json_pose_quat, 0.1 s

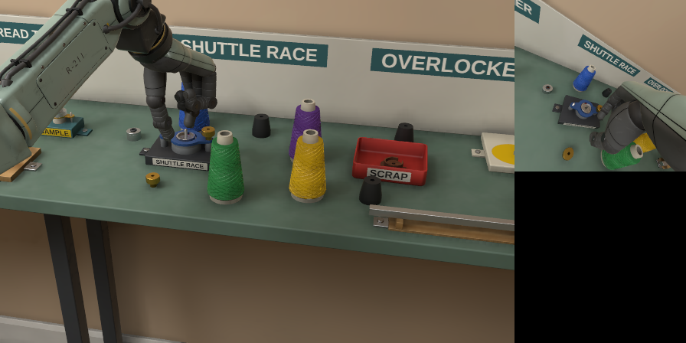R 571 37 95, 0 0 -100, 100 -5 0, 18, tips 19 30 148, 20 82 150, 8 53 89, -13 49 79. Camera -157 -558 546, 74 45 -50, 53 -85 1
{"arm": {"position": [0.571, 0.037, 0.095], "rotation": [0.002, 0.725, 0.688, 0.001], "gripper": 0.018, "thumb": [0.019, 0.030, 0.148], "index": [0.020, 0.082, 0.150], "middle": [0.008, 0.053, 0.089], "ring": [-0.013, 0.049, 0.079]}}

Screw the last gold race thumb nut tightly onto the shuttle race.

{"arm": {"position": [0.553, 0.038, 0.094], "rotation": [0.002, 0.666, 0.746, 0.001], "thumb": [0.019, 0.031, 0.148], "middle": [0.008, 0.053, 0.090], "ring": [-0.013, 0.048, 0.079]}}
